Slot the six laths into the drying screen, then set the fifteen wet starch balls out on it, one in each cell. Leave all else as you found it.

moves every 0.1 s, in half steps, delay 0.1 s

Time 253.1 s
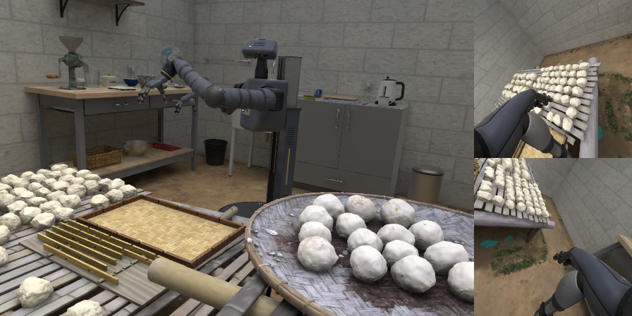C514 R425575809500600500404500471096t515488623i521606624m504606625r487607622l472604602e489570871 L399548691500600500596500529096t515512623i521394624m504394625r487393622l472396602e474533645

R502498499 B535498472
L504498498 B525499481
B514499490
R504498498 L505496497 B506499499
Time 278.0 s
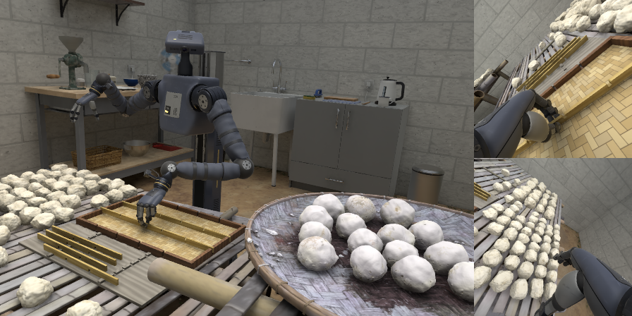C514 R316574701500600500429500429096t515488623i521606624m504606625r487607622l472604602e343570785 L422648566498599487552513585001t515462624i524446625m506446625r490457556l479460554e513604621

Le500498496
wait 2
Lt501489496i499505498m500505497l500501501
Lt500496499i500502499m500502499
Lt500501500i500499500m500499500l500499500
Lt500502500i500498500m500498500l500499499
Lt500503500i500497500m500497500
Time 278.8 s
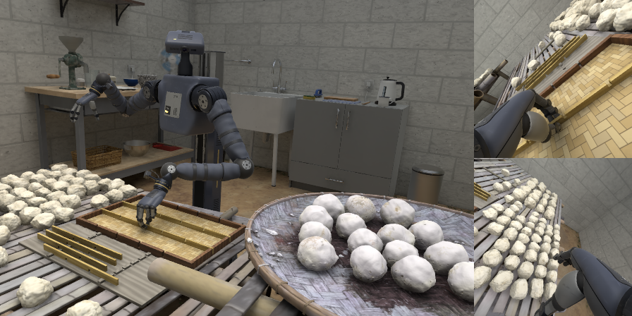C514 R316574701500600500429500429096t515488623i521606624m504606625r487607622l472604602e343570785 L422649566498599487552513585003t515463625i524445625m507445625r490457556l479461555e513604621

Lt500504500i500496500m500496500
Li500496500m500496500r500500501l501500501
Lt500501500r500500503
Lr500502506l500500502
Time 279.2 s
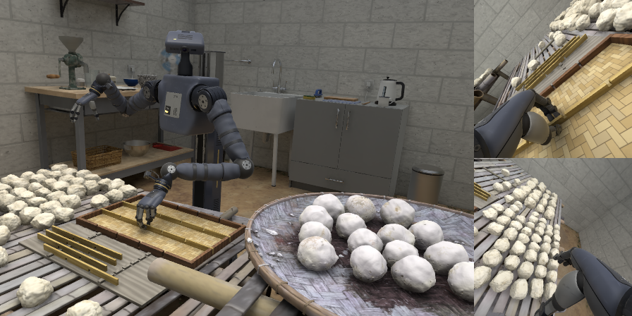C514 R316574701500600500429500429096t515488623i521606624m504606625r487607622l472604602e343570785 L422649566498599487552512585011t515467625i524441625m507441625r490457556l478460554e513604621

Lr500504505
L500496500r500502505l500500502
L500480500r500501504
L498460498l500500502
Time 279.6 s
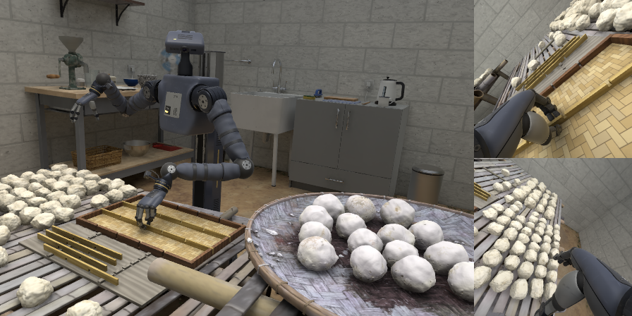C514 R316574701500600500429500429096t515488623i521606624m504606625r487607622l472604602e343570785 L422648566498599487552513585012t515467625i524440625m507440625r490460562l478460556e513604621

L487440487498500500500r500500502l500500502
L468434473498498502500
L442456449498498504500
L418484427495498506500
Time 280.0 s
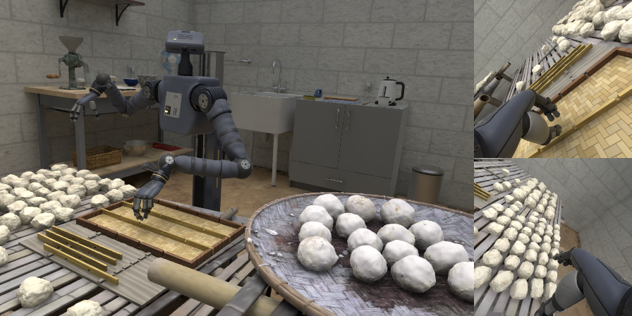C514 R316574701500600500429500429096t515488623i521606624m504606625r487607622l472604602e343570785 L419637563497599486551514585012t515467625i524440625m507440625r490460566l478460558e510603616

L409498418495498506500l501501501e403508458
L407498416495498508500e401500459
L407498416493498507500e401496463
L409500420493498507500e400490469
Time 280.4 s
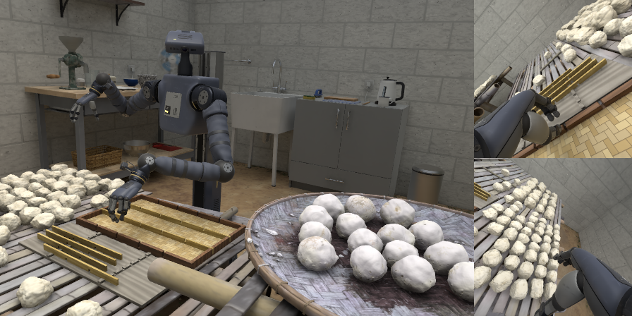C514 R316574701500600500429500429096t515488623i521606624m504606625r487607622l472604602e343569785 L400635546493598483549518585012t515467625i524440625m507440625r490460566l479461559e489605607

L420508431495498508500e412486476
L437518442495498506500
L463528465
L483530485
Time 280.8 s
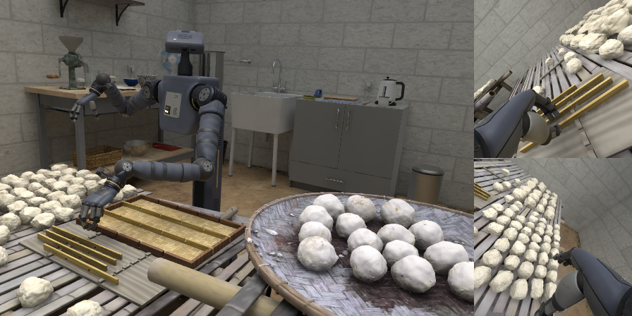C514 R316574701500600500429500429096t515488623i521606624m504606625r487607622l472604602e343570785 L383636531489597480547523585012t515467625i524440625m507440625r490460566l479461560e470602601

L496522496
hold
hold
hold
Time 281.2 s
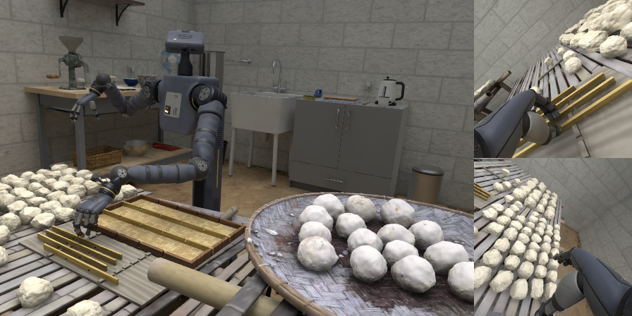C514 R316574701500600500429500429096t515488623i521606624m504606625r487607622l472604602e343570785 L381641529489597479547523585012t515467625i524440625m507440625r490460566l479461560e467602601

L502514502500500502500
L502528504
L502532504
L500524500
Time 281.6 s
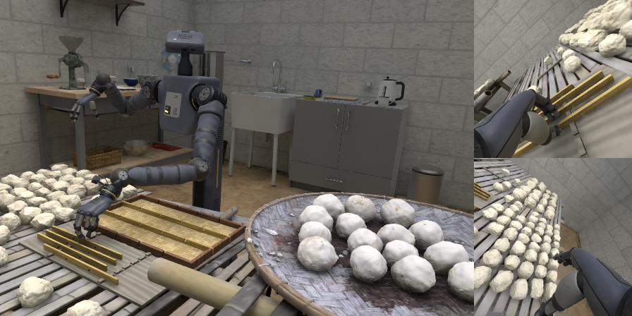C514 R316574701500600500429500429096t515488623i521606624m504606625r487607622l472604602e343570785 L381644529488597479547524585012t515467625i524440625m507440625r490460566l479461560e467602603

L500514500
hold
hold
hold
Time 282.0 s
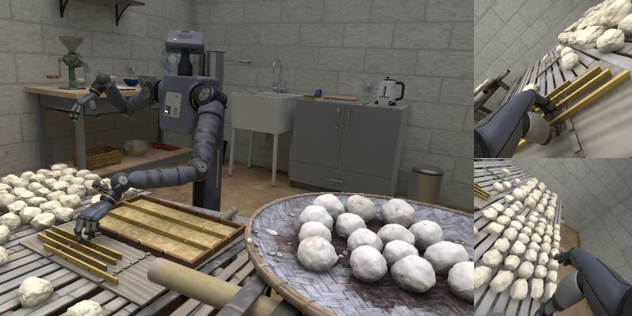C514 R316574701500600500429500429096t515488623i521606624m504606625r487607622l472604602e343570785 L381647529488597479547524585012t515467625i524440625m507440625r490460566l479461560e467603603

Lt500494500i500505500m500505500
hold
Lt500494500i500505500m500505500
Lt500496500i500506500m500506500
L500488500502500498500t500496498i499502499m499502499
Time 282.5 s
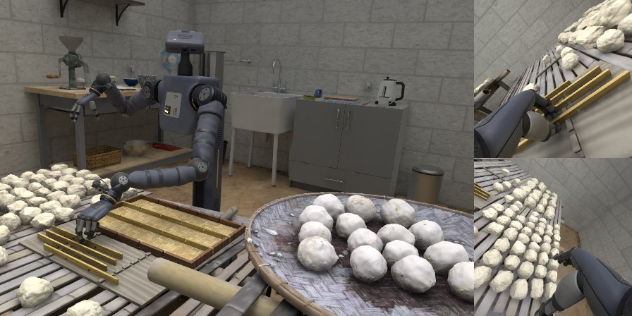C514 R316574701500600500429500429096t515488623i521606624m504606625r487607622l472604602e343570785 L381647529488597479547524585004t515463625i524444626m507444626r490460566l479461560e467603603

L500468498506500497500t501490496i499504498m499504497r500500498l500500498
L510452499508506495500t502484494i498505497m499505496r500500497l500500497
L530448505511516493500i499506498l501500497
L555462513511528493500i498507497m500506497r500500497l501499497
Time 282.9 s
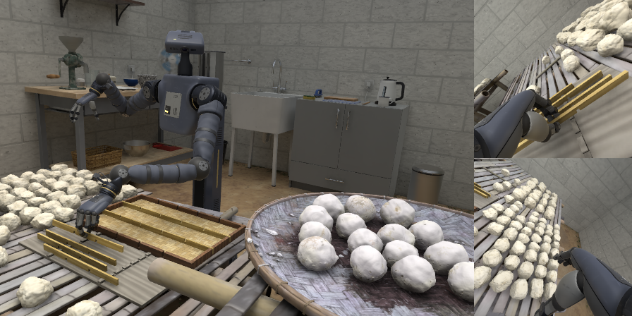C514 R316575701500600500429500429096t515488623i521606624m504606625r487607622l472604602e343570785 L383640530491598484550519585001t515461624i524445625m506445625r490460564l479461557e467601601

L579482519506540495500r500500497
L592496524502548496500l500500498
L598500527500550498500r500500497l500500498
L598500527502550498500
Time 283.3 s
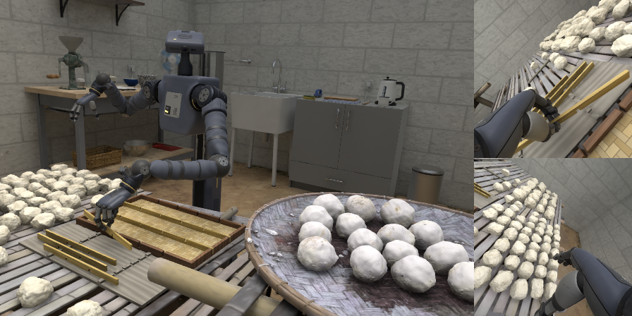C514 R316574701500600500429500429096t515488623i521606624m504606625r487607622l472604602e343570785 L399636534491599490574514566001t515461624i523445625m507445625r491460561l479460555e487596596

L598502525502550498500r500499497l500499498
L598502525502550498500
L598500525502550498500
L598500523502550498500r499499499l500499499
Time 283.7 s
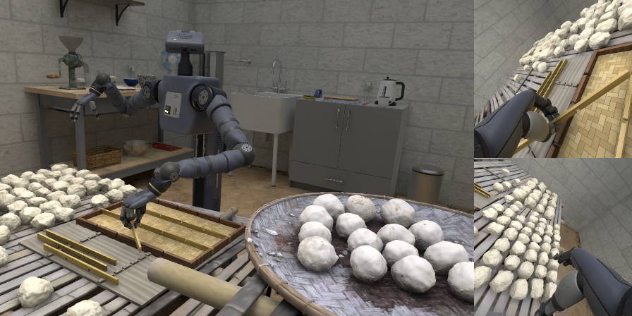C514 R316574701500600500429500429096t515488623i521606624m504606625r487607622l472604602e343570785 L420636540490599494593512535001t515461624i523445625m507445625r491459558l479460552e511583594

L598500523502550498500
L596500522502550498500
L596500522502550498500t501486495r500499499l500499499
L598502525502550498500
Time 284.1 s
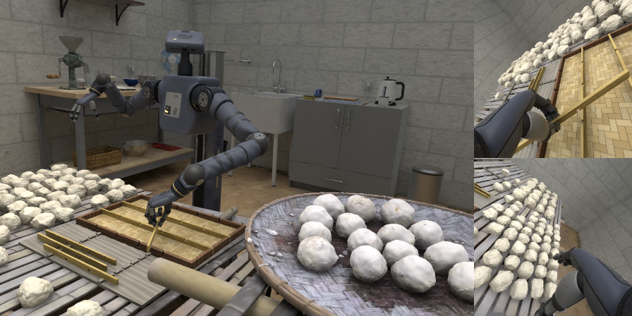C514 R316574701500600500429500429096t515488623i521606624m504606625r487607622l472604602e343570785 L441636545490599499599510499001t515461624i523445625m507445625r490459557l478459552e524572595

L598502525500550498500
L594504524500550498500
L590504522502546498500
L575512518502538498500
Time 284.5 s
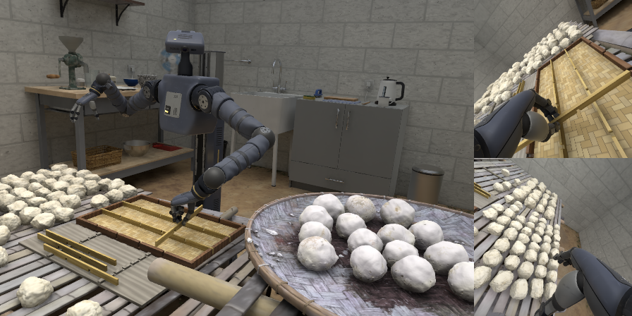C514 R316574701500600500429500429096t515488623i521606624m504606625r487607622l472604602e343570785 L461636551491600502593509463001t514461624i523445625m507445625r490458556l478458551e530567597

L551524512502526498500
L528524506500514498500
L510512503500504498500
L504504500
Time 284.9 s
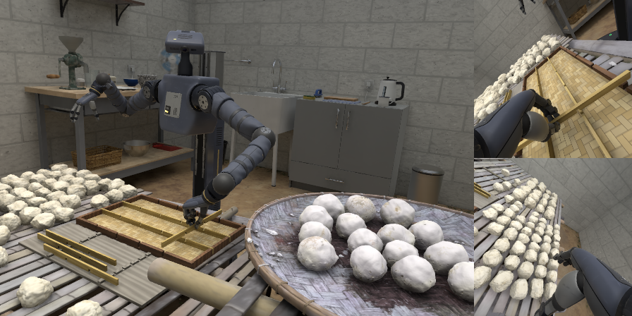C514 R316574701500600500429500429096t515488623i521606624m504606625r487607622l472604602e343570785 L470640553492600504585509449001t514461624i523445625m507445625r490458556l478458551e530567598

hold
L500500500
Li499506498r500499500l501501502
hold
hold
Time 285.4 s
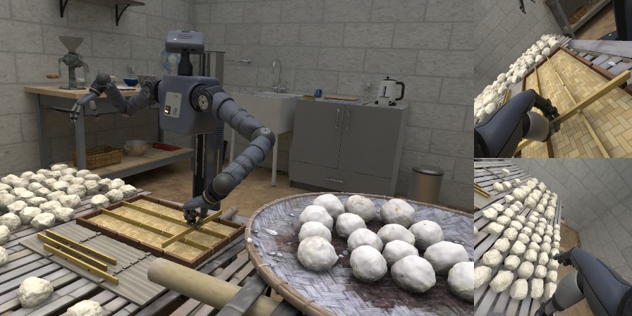C514 R316574701500600500429500429096t515488623i521606624m504606625r487607622l472604602e343570785 L470640553492600504586509449001t514461624i523445625m507445625r490458556l478458551e530567598

Ll501501502
hold
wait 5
L502508498500502498500
L502514496498502496500
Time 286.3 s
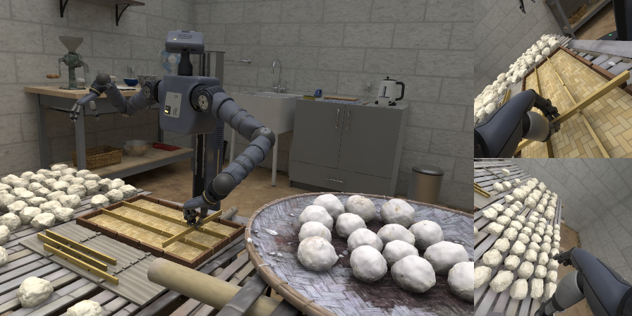C514 R316574701500600500429500429096t515488623i521606624m504606625r487607622l472604602e343570785 L470640553492600504586509449001t514461624i524445625m507445625r490457557l479460554e530567598

L500514498498500496500
L498512500
L498510502
L496508502
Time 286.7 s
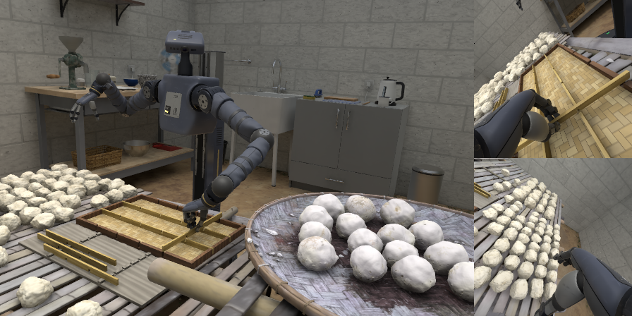C514 R316574701500600500429500429096t515488623i521606624m504606625r487607622l472604602e343570785 L471643553495600504585506448001t514461624i524445625m507445625r490457557l479460554e529569598

L496506502
L498508502
L500508500
L502510498
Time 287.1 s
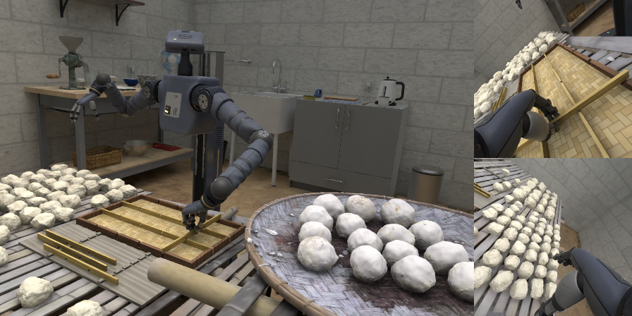C514 R316574701500600500429500429096t515488623i521606624m504606625r487607622l472604602e343570785 L470645553495600504586506449001t515461624i524445625m507445625r490457557l479460554e528570598

L502512500
L500514502
L500514500
L500512500
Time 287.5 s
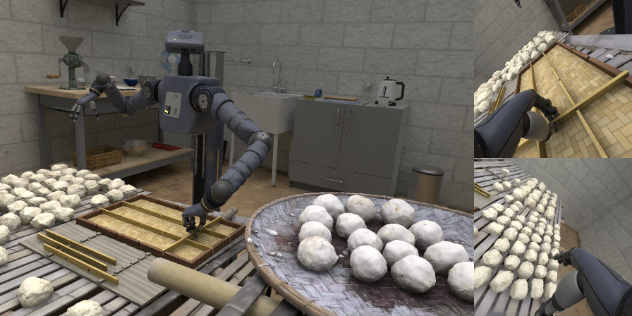C514 R316574701500600500429500429096t515488623i521606624m504606625r487607622l472604602e343570785 L470648553495600504585506448001t515461624i524445625m507445625r490457557l479460554e527572598

L498508500
hold
L500504500
hold
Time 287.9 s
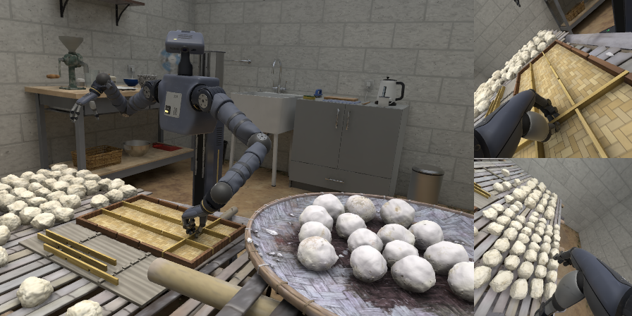C514 R316574701500600500429500429096t515488623i521606624m504606625r487607622l472604602e343570785 L470649553495600504585506448001t515461624i524445625m507445625r490457557l479460554e526573598

Lt501489496i499505498m500504498l500501501
Lt500496499i500502499m500502499
Lt500501500i500499500m500499500l500499500
Lt500502500i500498500m500498500l500499499
Lt500503500i500496500m500497500
Lt500503500m500496500
Lt500503500m500498500l501500500
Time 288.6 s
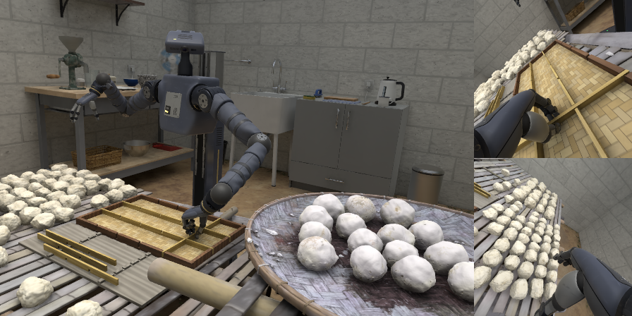C514 R316574701500600500429500429096t515488623i521606624m504606625r487607622l472604602e343570785 L470649553495600504585506448006t515464624i524443625m507443625r490457556l478459554e526574598

hold
L500496500t500501500
L500478500
L496454500500498500500r500501502l500500502e517464493
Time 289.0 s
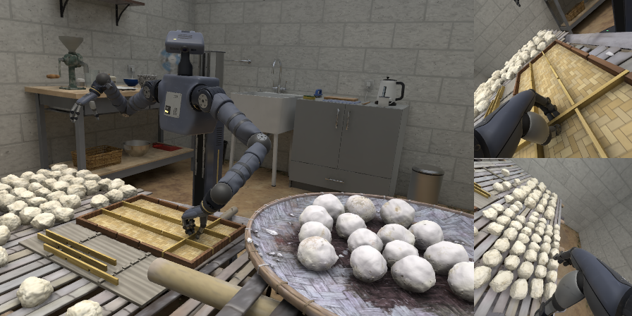C514 R316574701500600500429500429096t515488623i521606624m504606625r487607622l472604602e343570785 L470649553495600504585506448011t514466624i524440625m507440625r490457556l479459554e526573598

L478436494500490502500m499499500r500500504l500502503
L459434484500478502500i500499500r500501504
L432456476500464502500r500503504l501501503
L410484468500454502500t501501500m500500501r500502504
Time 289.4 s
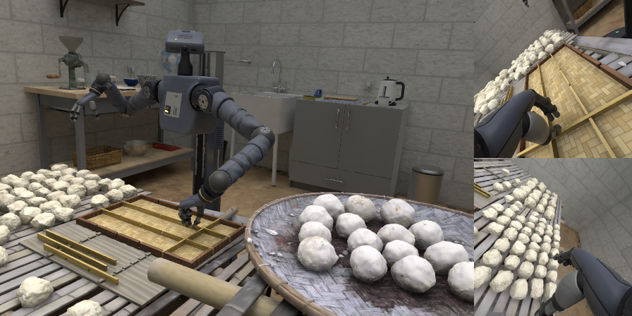C514 R316574701500600500429500429096t515488623i521606624m504606625r487607622l472604602e343569785 L466637551494600503589507456011t514466624i524440625m506440625r490458560l478461556e530566597

L401498465500450504500r500502504
L399500465498450504500r500500502l500500502
L401500465498450504500r500500502
L401500465498448504500
